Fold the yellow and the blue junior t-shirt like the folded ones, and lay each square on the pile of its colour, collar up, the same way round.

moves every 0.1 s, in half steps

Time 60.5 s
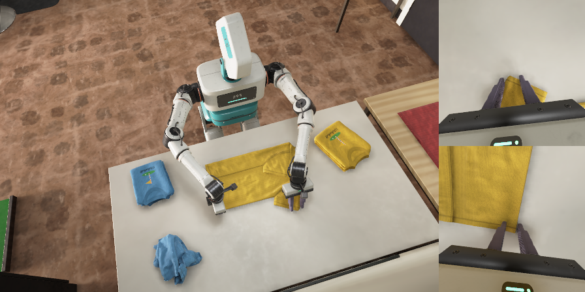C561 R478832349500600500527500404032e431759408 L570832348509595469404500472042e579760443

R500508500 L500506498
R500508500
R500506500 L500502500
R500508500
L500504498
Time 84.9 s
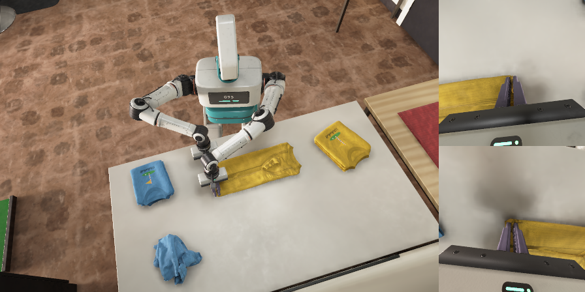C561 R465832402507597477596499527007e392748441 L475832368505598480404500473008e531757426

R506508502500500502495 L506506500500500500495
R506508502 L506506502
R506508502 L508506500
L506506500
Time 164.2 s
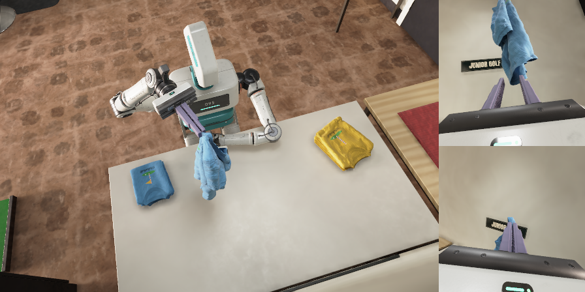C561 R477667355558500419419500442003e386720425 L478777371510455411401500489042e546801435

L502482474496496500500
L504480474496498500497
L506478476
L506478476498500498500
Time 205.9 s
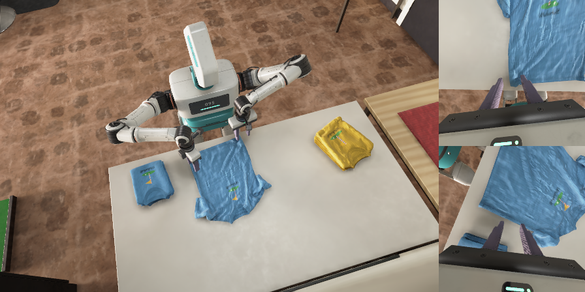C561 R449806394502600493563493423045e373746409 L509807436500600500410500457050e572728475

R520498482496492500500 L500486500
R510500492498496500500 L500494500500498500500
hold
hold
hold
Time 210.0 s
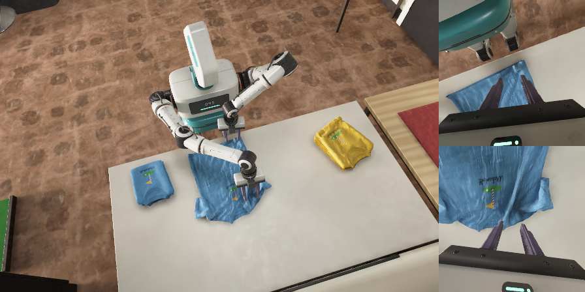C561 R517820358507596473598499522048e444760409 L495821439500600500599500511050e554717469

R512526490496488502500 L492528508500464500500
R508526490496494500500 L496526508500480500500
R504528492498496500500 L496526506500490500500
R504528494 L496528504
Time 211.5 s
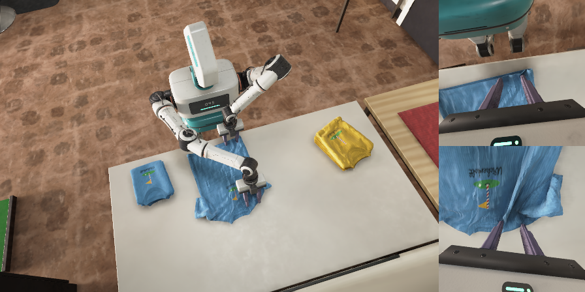C561 R519830355508596472596500527048e447767409 L494832442500600500596500527050e547717464

R502506498
R500508498 L500504500
R500508498500498500500
R500508498 L500504500
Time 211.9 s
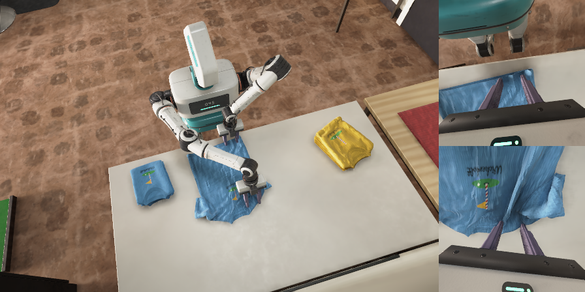C561 R519832355508596472596500528048e447768409 L493832442500600500596500527050e547717464

R500506498
R500508496 L500502500
R502508498500500500492 L500502500500500500490
L500504500
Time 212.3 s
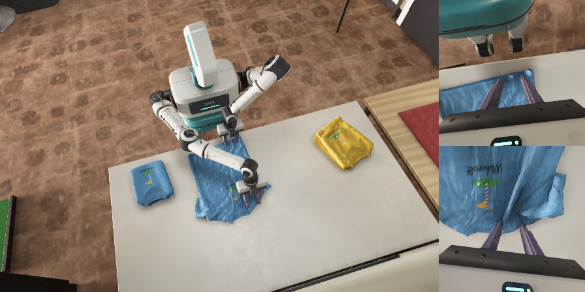C561 R519832354508596472596500528048e448768410 L493833442500600500596500527050e546717464

L502504500
hold
R502508500502500500504
L502504500
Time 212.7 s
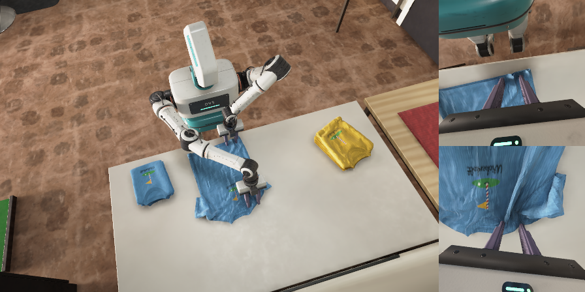C561 R519832354508596472596500527040e448768410 L493833442500600500596500527040e547717464

R502508500500500500490 L502504500500500500490
hold
hold
hold
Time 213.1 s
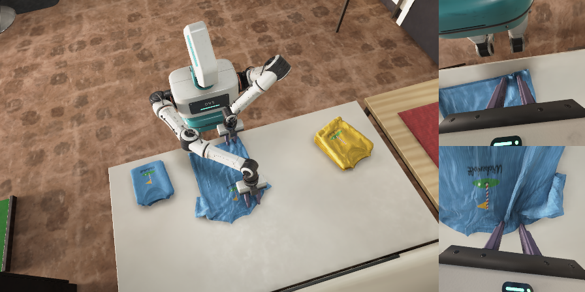C561 R519832354508596471596500527032e448768410 L494833442500600500596500527030e547717464

hold
R502508500502500500497
R502508500502500500490
hold
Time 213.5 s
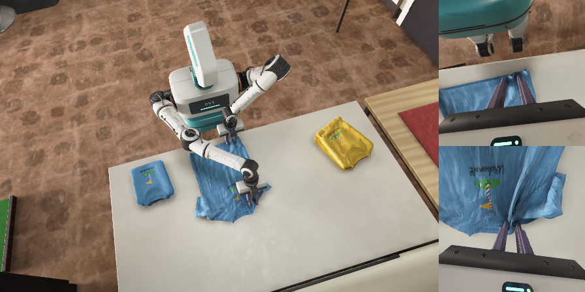C561 R519832354508596472596500527021e449768410 L494833442500600500596500527030e547717464

R502508502500500500509
hold
hold
L502502500
hold
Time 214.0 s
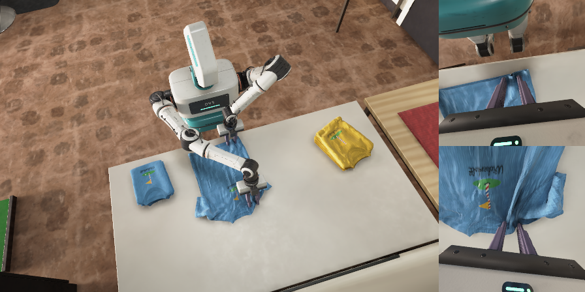C561 R519832354508596471596501527029e449768410 L494833442500600500596500527030e547717464

L502504500
R502510500
hold
hold
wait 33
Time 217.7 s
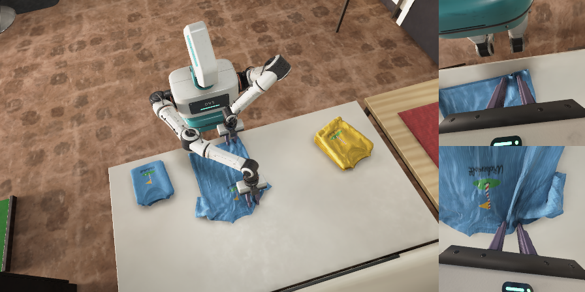C561 R519832354507596472596501527030e449768411 L494833442500600500596500527030e547717464

R502510502500500498490 L502504500500500500490
hold
R502510500502500500500
hold
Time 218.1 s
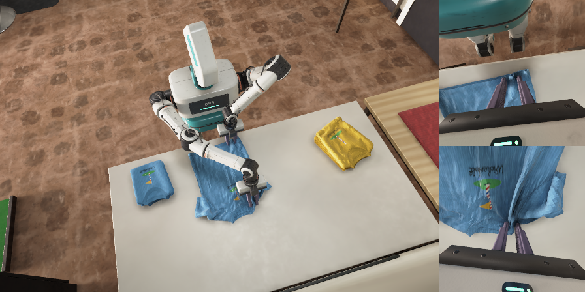C561 R519832354508596472596500527020e449768410 L494833442500600500596500527021e547717464

hold
L502506500500500500497
hold
L502504500
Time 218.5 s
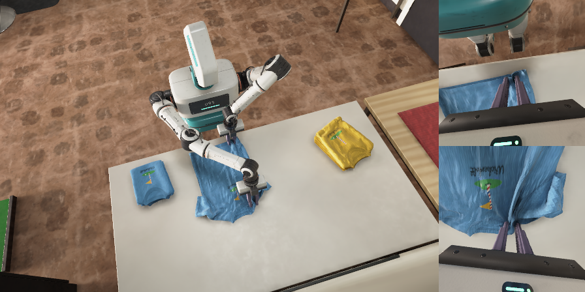C561 R519832354508596472596500527020e449768410 L494833442500600499596501527018e547717464

R502510502500500500490 L502504500502500500492
hold
R504510502
hold
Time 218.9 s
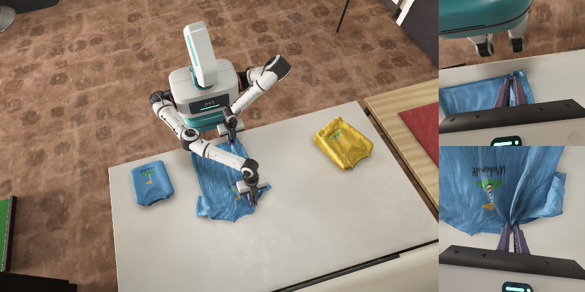C561 R519832354507595471596501527010e449768410 L494833442500600500596500527010e547717464

R504510502502498500495 L502504500500500498495
R504508502502498500495 L502506502500500498495
L502506502500500500500
R502510502
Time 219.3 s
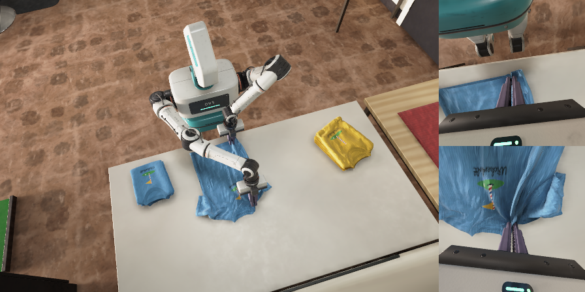C561 R520832354508596471596501527005e450768411 L494833442500600499596500527004e547717464

L502504500
R502510502502500498490 L502504500502500500490
hold
hold
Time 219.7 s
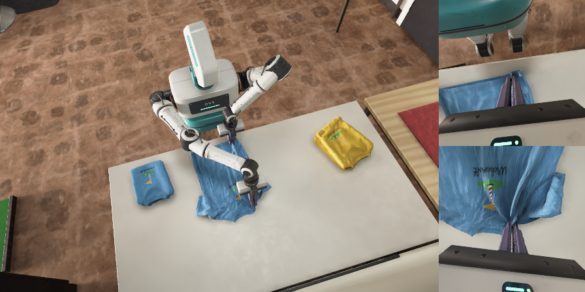C561 R520832354508596472596500527004e449768410 L494833442500600500596500527004e547717464

hold
L502506502
hold
hold
L502504500
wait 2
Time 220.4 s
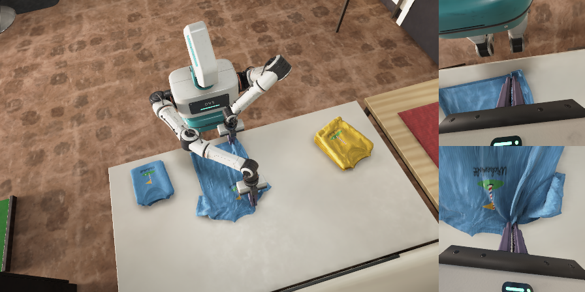C561 R520832354508596472596500527004e449768410 L494833442500600500596500527004e547717464

R502506500 L502496502500498498500
R500498498 L502488504
R496482498 L500474502500500498500
R492464496500502498500 L502460500502504496500
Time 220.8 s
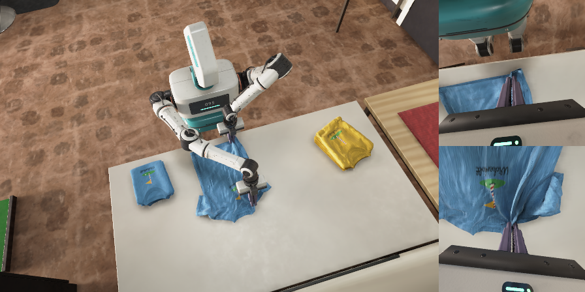C561 R519830354509596472596499527004e449767410 L494829442501600500596499527004e548716466

R488448494502506494500 L504448498502506494500
R484444492502508494500 L504444498502506494500e518498518
R482442490500508494500 L506444498502508494500e522504510
R480442488500510492500 L508444496500510492500e516502510
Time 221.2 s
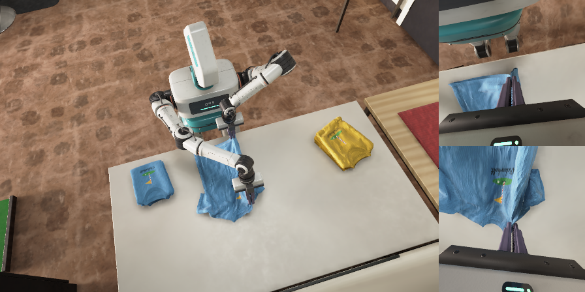C561 R516817352512595472597494522004e444761408 L496816441506600501597494522004e552716470

R476444486502512492500 L508444492500512490500e504494512
R472444484502512492500 L510444490500512490500e496490514
R466442478500514490500 L514444486500516488500e500496508
R462442474500518488500 L516442484498518488500e506506496
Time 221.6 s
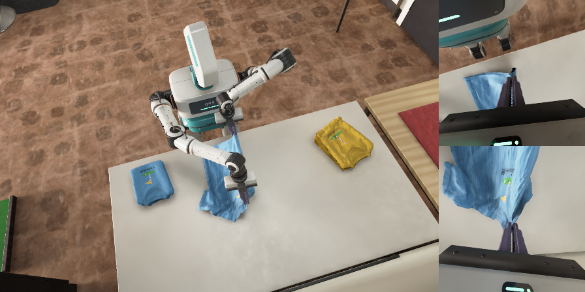C561 R509804348516594471599487511004e436755406 L498803439514599499598486511004e553715472

R460442472500520488500 L518442478498520486500e506504496
R458444470498520488500 L522444474498520486500e496498502
R456446468498522486500 L526446470496522486500e494494506
R456446468498524486500 L526446468494524486500
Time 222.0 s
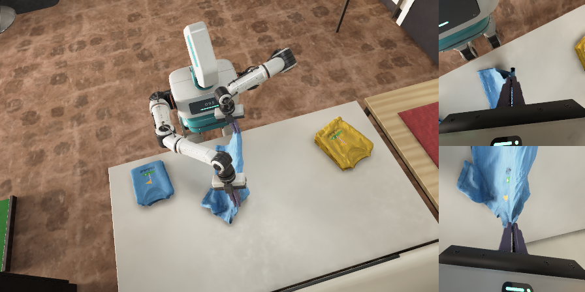C561 R499792341520592467597477495004e427749404 L503791433523597493597477495004e554715472

R458446470498524486500 L530448466494524486500
R462450472498522486500 L532452464494524486500
R466452474498522486500 L534454462496522484500
R470456476498522486500 L536454462496522484500
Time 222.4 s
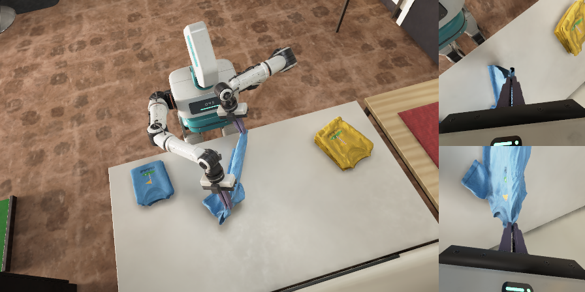C561 R491780335523589462592467479004e419745404 L510780425531594485592466480004e554715473

R472456476498522486500 L538456460496522486500e502498510
R474456476498522486500 L542458458494522486500e500492516
R474456476496522484500 L542458454494522484500e500494512
R474458476496522484500 L542456450494524484500e504500504
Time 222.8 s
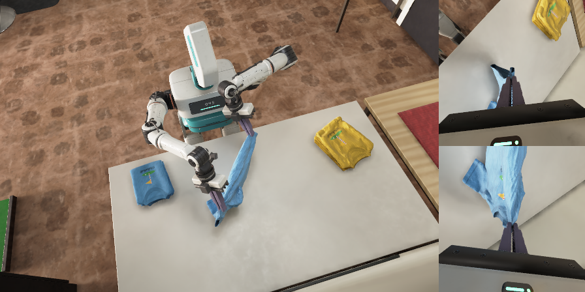C561 R485771330527585455583456465004e414742405 L519770415537589476583456466004e555714475

R474460476496522484500 L544458446494524484500e506504500
R476458476496522484500 L546460444494522484500e506504498
R478460476496520484500 L544460442494522484500e506504496
R478462476496520484500 L542462438492522484500e508506496
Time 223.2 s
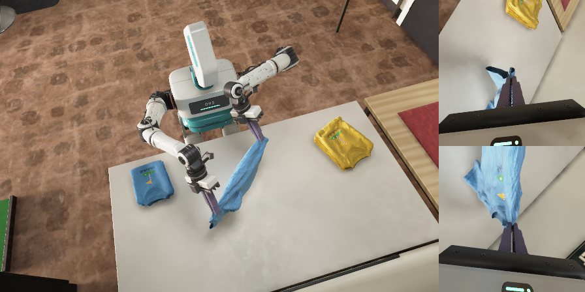C561 R479762325529581448570445454004e410739406 L529761402542584465570445455004e556715475

R482464478494522484500 L542464434490522484500e508508496
R484466480492522484500 L542466434492522484500e510508496
R482470480492520486500 L540470434492522486500e512510494
R484472478494518486500 L538474434490522486500
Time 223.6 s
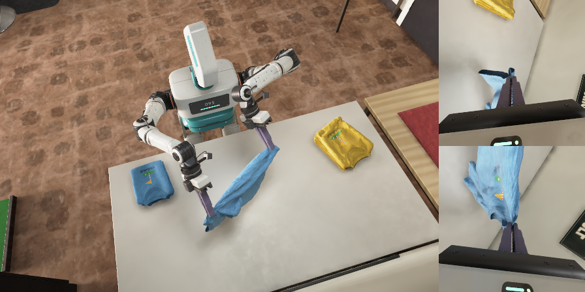C561 R475755320529574440556436448004e406738407 L538754387544576453556436448004e558717473

R488476480492518486500 L536476432488522488500
R490480482492518488500 L536478432490520490500
R490484482492516488500 L532482434490520490500
R492486482492516488500 L532484434488520490500
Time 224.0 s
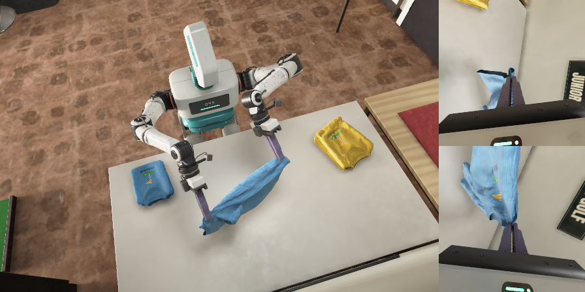C561 R473750316527568432542428445004e404737407 L545749372541569441542428445004e561721470

R494486482492516490500 L532486434488518490500
R496486484492516490500 L530486434490518492500
R496486484492514490500 L528488432490518492500
R496488482492514490500 L528488432488518492500
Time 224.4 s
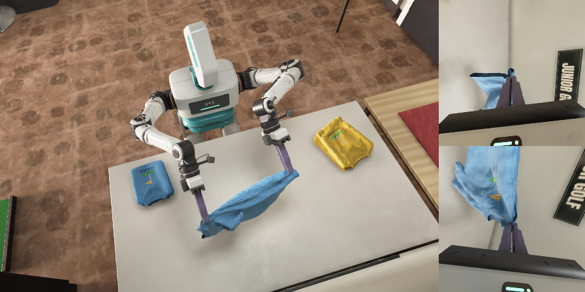C561 R472747312524561425530422446004e403736407 L552747357537562431530422445004e564726466

R500490482490514492500 L526488432488518492500e506518484
R502490482490512492500 L526490430488516494500e502516482
R502490482492512492500 L524492430490516496500e500520476
R502494482492512492500 L522494432490516496500
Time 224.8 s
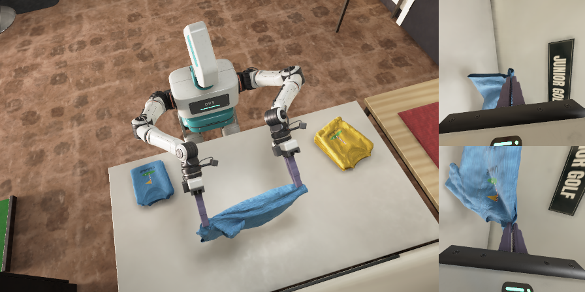C561 R472745308520555419520417449004e405736407 L557745341529556422520417448004e564730461

R504498484492510494500 L520494438490514496500
R504498486492508494500 L516496448490512496500
R502498488494506496500 L510496464492510496500
R500500492498504498500 L506498478
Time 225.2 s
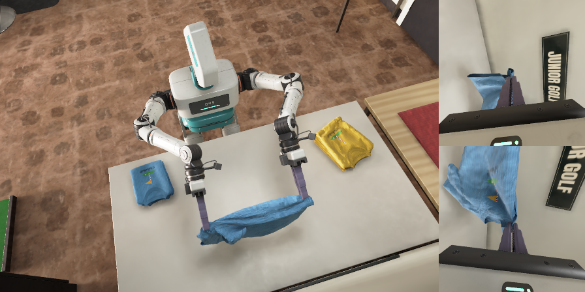C561 R473745305517550415514414452004e406737407 L561744331524550417514414452004e563735456

L502498490498502500500
R500500500
hold
hold
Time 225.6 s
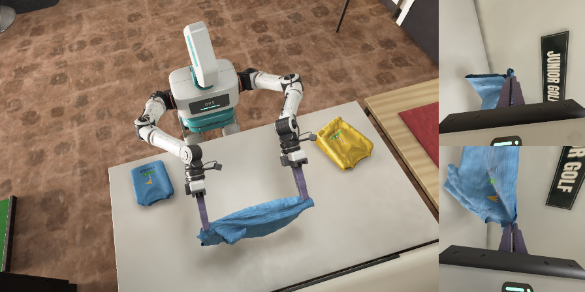C561 R473745305517550415514414452004e407737407 L561744330524550417514413452004e563735455

hold
hold
L500500500
hold
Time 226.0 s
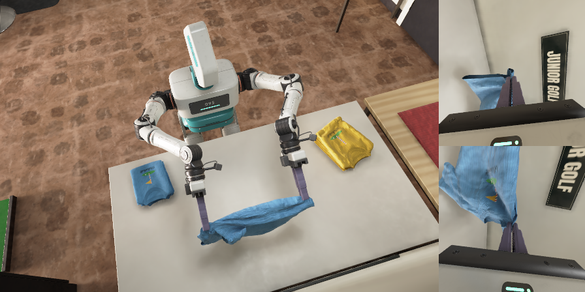C561 R473745305517550415514414451004e407737407 L561744330524550417514413452004e563735455

hold
hold
hold
hold
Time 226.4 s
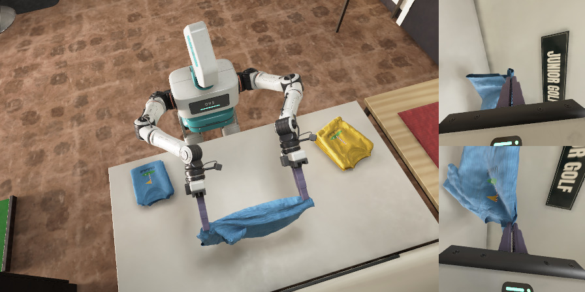C561 R473745305517550415514414451004e407737407 L561744330524550417514413452004e563735455

hold
hold
hold
hold
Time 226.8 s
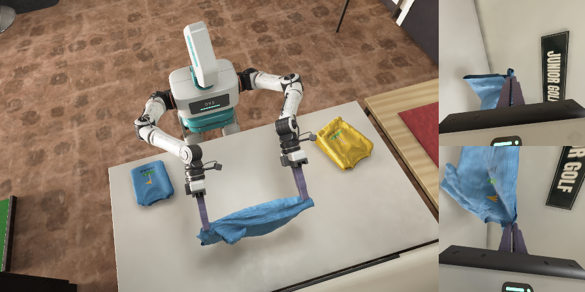C561 R473745305517550415514414452004e407737407 L561744330524550417514413452004e563735455

hold
hold
hold
hold
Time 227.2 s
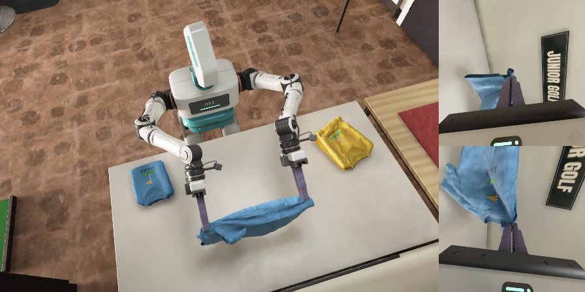C561 R473745305517550415514414451004e407737407 L561744330524550417514413452004e563735455

hold
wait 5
L500502502
R498502504 L500508506
R496508510502500500500 L500516510502500500500
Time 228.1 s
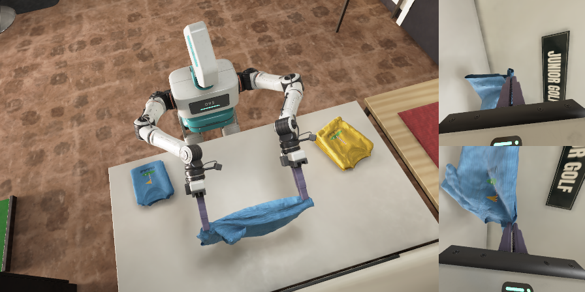C561 R473745305517550415514414452004e406737407 L561745331524550417514413452004e564735456

R492520520504500500500 L496528520506500500500
R490534530506500500500 L492538528508500502500e518498520
R490544538508498502500 L490544536508500502500
R488548544510498502500 L488548542510500502500
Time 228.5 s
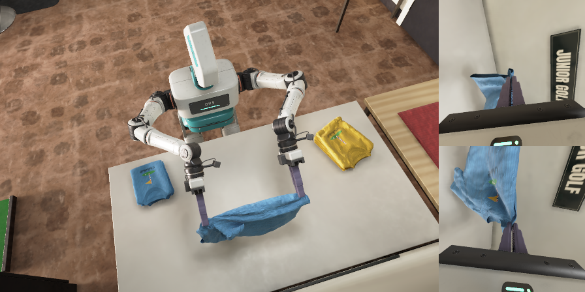C561 R471752312517554417515416448004e399737407 L559753337523554419515416448004e568735460

R486550546512500500500 L488552546510500504500
R486550546512500500500 L488550548510500504500
R488548548510498502500 L488548548510500502500
R488548548510498502500 L486546548510500502500e518502526
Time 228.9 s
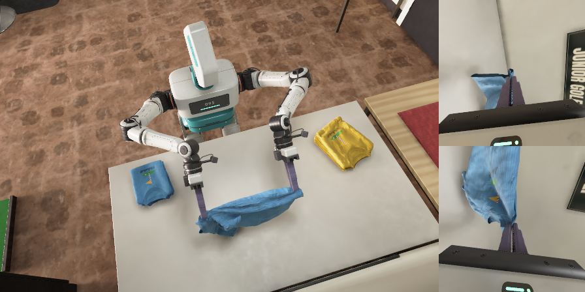C561 R468763322517560422516420442004e391739407 L556764347522560423516420442004e574737465

R484546548510500502500e472500508 L486546550510500504500e518500526
R484546550510500502500 L486546550510502504500
R486544552510500502500 L486546550510502502500
R486546550512500504500 L486546550512500502500
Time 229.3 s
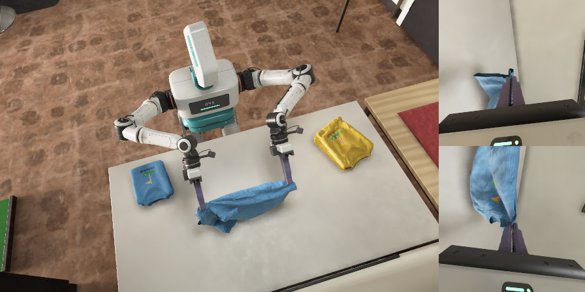C561 R465773333517565426517424437004e384739409 L553774358521565427517424437004e579738471

R486546548512500504500 L486544550512500502500
R486548550512500502500 L486546550510500504500
R486548550510498502500 L486548548510500504500e512506518
R486546548510498502500 L486548548512500502500e510504516
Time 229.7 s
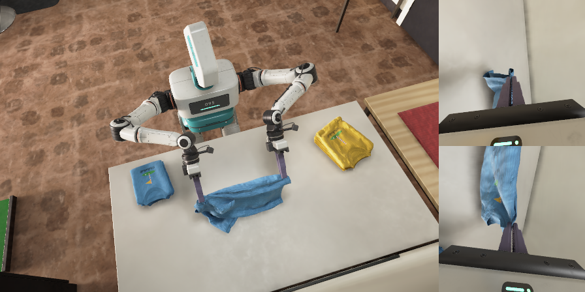C561 R462784344516571431520430432004e379741409 L551784369519571432519429432004e582740476

R486546548512500502500 L484546550512500502500e510506516
R486548548512500502500 L486548550510500504500e512510516
R486548550510500502500 L486548548510500504500
R486546550510500502500 L486548548510500504500
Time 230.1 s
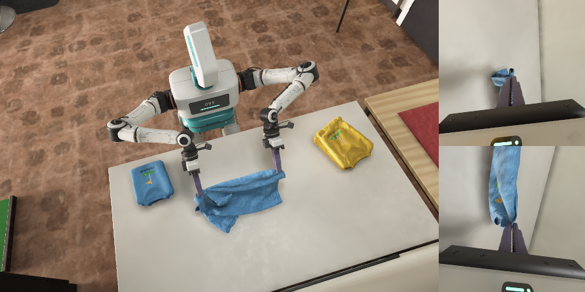C561 R459794355515576437521435427004e375744410 L547795380518576437521435427003e585742479

R486546548512498502500 L486546550512500502500
R486548548512498502500 L488546550512500502500
R486548548512500502500e488506502 L486548548512500504500
R486546550512500502500e492504502 L486548548510500504500
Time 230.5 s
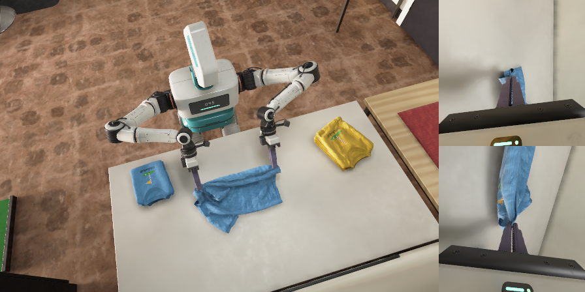C561 R456805366515581443522442422004e371746410 L545805391516581444522442422003e588745482

R486544550512500502500e494510500 L486546550510500504500
R486546550512500502500e492512500 L486544550512500504500
R486546550512500504500e496510498 L486546550514500502500
R486544550512500504500e496508498 L484546552514500502500
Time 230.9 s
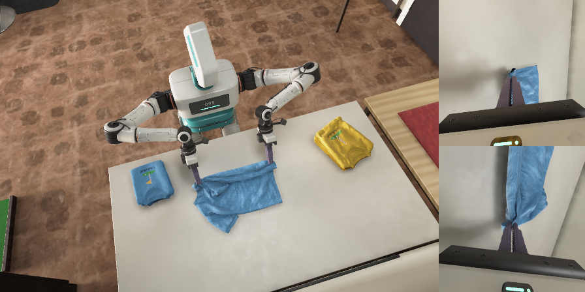C561 R453815377513586450523449417004e369748410 L542815402514586451523449417003e589748483

R484544550514500504500 L484544552512500504500
R484544552514500504500 L486542552512500504500
R484544554514500504500 L486542552514500504500e504506504
R486542552514500504500 L484542552516500504500e502502500
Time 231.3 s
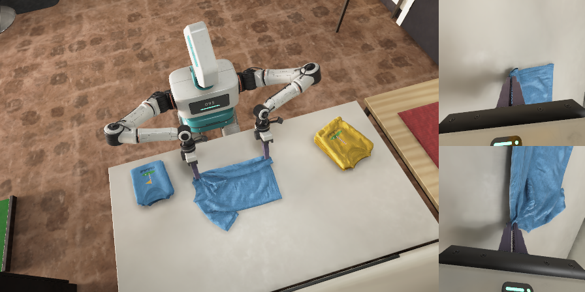C561 R450824389511591459524458413004e369751410 L538825414512590459524457413003e591750485

R486536546514500504500 L486536546514500504500
R488530540514500504500 L488532540514500504500
R492522530510498502500 L490522530510500504500
R496514518506500502500 L494512518506500502500
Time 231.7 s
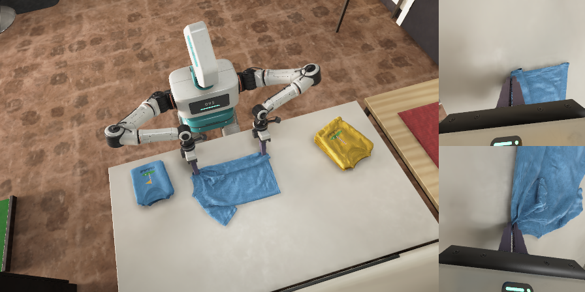C561 R447831398509594467526466409004e368753409 L536831423510594467525466410004e591752484

R498506508
R500502502502500500500 L500504502
hold
hold
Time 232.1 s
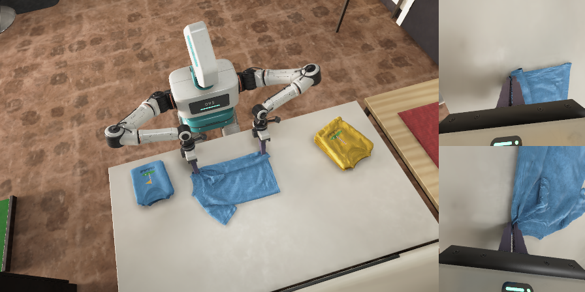C561 R447832399509595469525467409004e368753409 L535832424509594468526467409004e591752485

L500502500
R500502500500500500514 L500502500500500500514
hold
hold
hold
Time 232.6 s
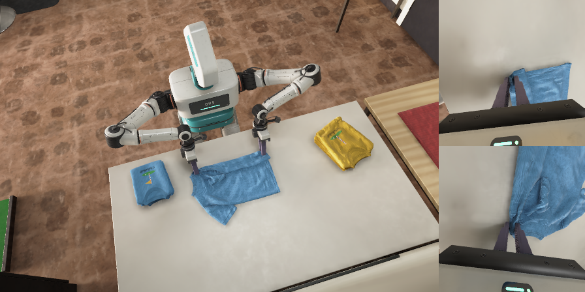C561 R447832399509595469525467409018e368753409 L536832424509594468526467409017e591752485

R500500500500500500504 L500502502502500500505
hold
R500498500500500500506 L498504504502500500507
R498496504502500502500 L498502508
